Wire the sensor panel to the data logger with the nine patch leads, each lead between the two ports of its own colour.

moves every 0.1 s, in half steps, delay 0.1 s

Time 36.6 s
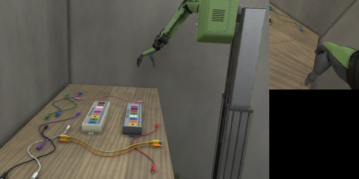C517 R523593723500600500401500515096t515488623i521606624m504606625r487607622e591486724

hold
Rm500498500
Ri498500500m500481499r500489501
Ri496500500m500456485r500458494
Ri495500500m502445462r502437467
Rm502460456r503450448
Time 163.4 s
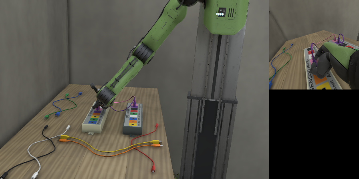C517 R456624580441568543555494583002t518533607i518557608m506545563r490543556e512551576

R500506500500502500500
R498512500500504500500
hold
R500504500500500500500
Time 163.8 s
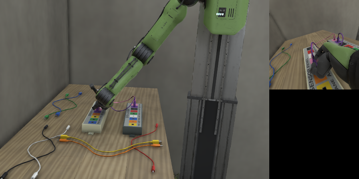C517 R456625580442569544557495582002t518533607i518557608m506545563r490543556e512551574

hold
hold
R498508500500502500500t501522487i505478481
R498514500498504498500t501523486i505477480
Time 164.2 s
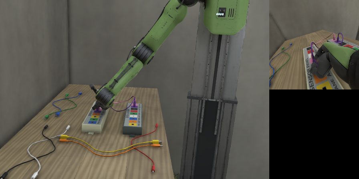C517 R456625580442569544557495582002t518533607i518557608m506545563r490543556e512551574

R498516500
R498516502498502500500
Ri505477481
R498512502t503524485i504478484
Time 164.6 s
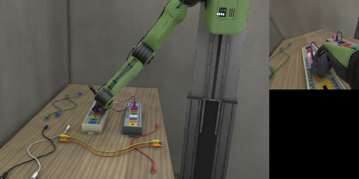C517 R456626580443569545559496581002t518534606i519557608m506545563r490543556e511551570

hold
hold
R498506500500500498500t502519489i503482488
R498504500502502498500t500507497i501493497
R498502500t500499500i500501500
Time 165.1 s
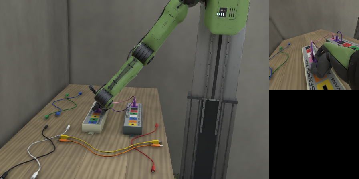C517 R456627580444570545559496581002t519534606i519557608m506545563r490543556e511551570

Rt500497500i500502500
R500502502t500495502i500503500
Rt499495501i499503500
Rt499495500i498509500m500499505r500498504
